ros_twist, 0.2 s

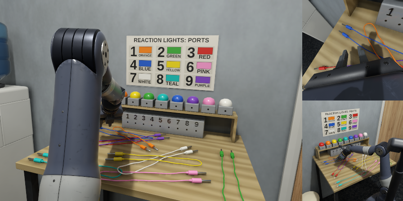R 589 218 887, 50 45 -74, 67 -74 0, 33. Base. Camera -175 -219 1175, 94 28 -20, 29 -96 3

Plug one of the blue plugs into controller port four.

twist: {linear: {x: 0.164, y: 0.146, z: -0.030}, angular: {x: -0.03, y: 0.02, z: 0.78}}
gripper: {position: 0.033}
cmd_vel: {linear: {x: 0.000, y: 0.000}, angular: {z: 0.00}}
